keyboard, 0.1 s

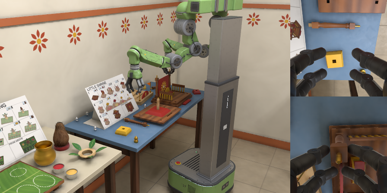R 202 693 2504, 6 99 9, 85 -1 -52, 25, tips 18 -20 147, 18 21 147, -18 12 144, -18 -9 144. L -66 640 1859, 0 100 0, 85 0 -52, 37, tips 19 27 147, 18 -26 147, -18 -26 147, -18 26 147. Base. Camera 895, 0 34 94, 100 0 0

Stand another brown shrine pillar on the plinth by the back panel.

R> z13 thumb 0 1 0 index 0 -2 0 middle 0 2 0
